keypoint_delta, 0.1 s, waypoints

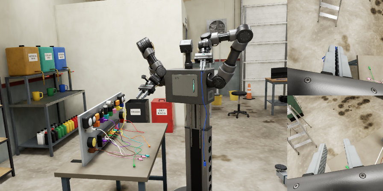R -40 312 1701, -51 48 -72, -82 0 58, 33. L 352 131 1541, -25 71 -66, -94 0 35, 3. Base. Camera 1584, -1 17 98, 100 5 0

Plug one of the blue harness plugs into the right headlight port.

R500500501 L499500501496498500504498497 B500500356
